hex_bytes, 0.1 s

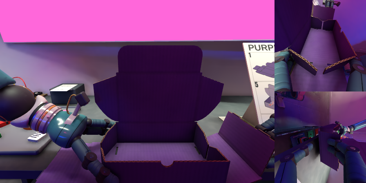R 255 190 216, -88 48 1, -48 -88 1, 38, tips 0 -28 145, 12 27 146, -12 27 146. L -43 212 249, 88 47 -1, 3 -8 -100, 126, tips 0 82 142, 12 -75 145, -12 -71 146. Base. Head 0 17. Camera 246, 0 30 96, 100 0 0

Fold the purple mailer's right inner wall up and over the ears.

80084E88A843806802B2E800800800800800800800800800800800800800800800056800800800800800800800800800800800800800800
